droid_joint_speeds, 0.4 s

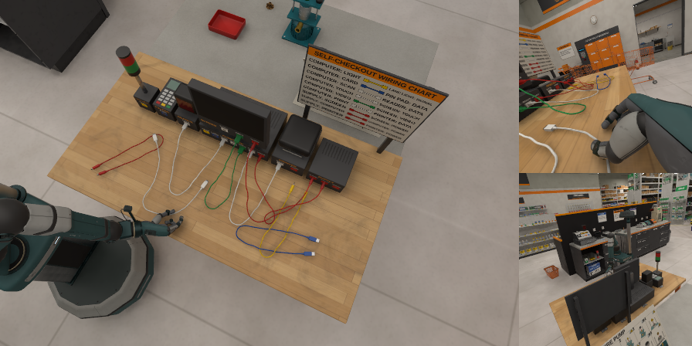R joints -37 38 129 -52 70, 489 370 861, 17 83 -53, 98 -20 0, 13, tips 16 28 123, 16 69 124, 7 43 73. Torso joints 570. Base. Camera 901 252 2088, -15 31 -94, 91 42 0

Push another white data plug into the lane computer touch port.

[-0.05, -0.27, -0.06, 0.32, 0.01, 0.86, -0.002, -0.029, 0.006, -0.003, 0.014, 0.005, -0.002, 0.000, 0.005, 0.000, 0.000, 0.000, 0.000]
